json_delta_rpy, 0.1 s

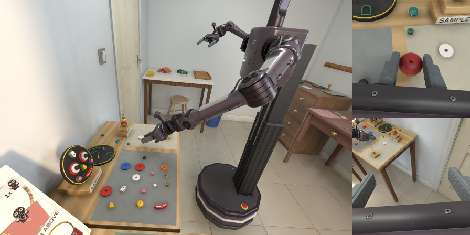R 354 -430 488, 63 61 -47, 70 -71 2, 110. L 638 299 59, 79 -8 -61, -11 -99 0, 34. Base. Camera 469 969 566, 3 -88 -47, -99 -8 9

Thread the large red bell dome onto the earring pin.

{"left": {"position": {"x": -10.6, "y": -15.8, "z": 8.9}, "rotation": {"roll": 0.0, "pitch": 0.0, "yaw": -0.7}, "grip": 0.00}}
